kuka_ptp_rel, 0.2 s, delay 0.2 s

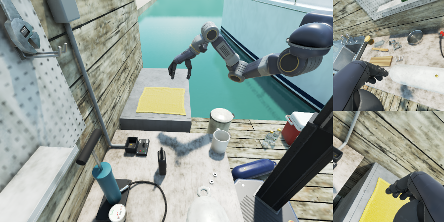R joints 107 61 -46 101 50 -98 14, 274 -614 1191, 0 1 -100, 67 -74 0, 64, tips 16 11 126, 21 89 128, 4 91 126, -12 93 122, -27 93 107. L joints 5 113 -57 78 68 -115 64, 473 -14 1407, 0 0 -100, -100 0 0, 96, tips 15 12 123, 21 -106 124, 4 -106 125, -13 -107 122, -28 -104 102. Torso joints 722. Camera 820 -91 1575, -50 -59 -63, -75 66 -1

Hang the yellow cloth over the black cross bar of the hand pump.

R: PTP_REL {A1 -3.52, A2 -8.33, A3 4.56, A4 -1.06, A5 -12.40, A6 1.65, A7 -0.25}
R: GRIP(67.9)
R: SET_thumb({thumb_x -0.1, thumb_y -0.5, thumb_z 0.2})
R: SET_index({index_x 0.0, index_y 1.0, index_z 0.4})
R: SET_middle({middle_x 0.0, middle_y 1.0, middle_z -0.1})
L: PTP_REL {A1 -0.04, A2 0.08, A3 0.01, A4 -0.13, A5 0.01, A6 -0.02, A7 -0.07}
